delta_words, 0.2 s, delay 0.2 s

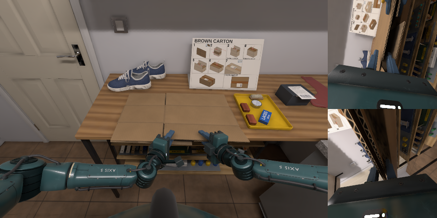R 160 511 398, -38 36 85, -2 92 -40, 19. L 31 502 389, 42 22 88, -1 97 -23, 23. Base. Head 0 42. Camera 548, 0 67 74, 100 0 0

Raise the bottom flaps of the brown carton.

R left 1 down 8 near 2 tipnear 4 ccw 1 close 19 L down 1 away 4 tipaway 0 close 23 B500500500
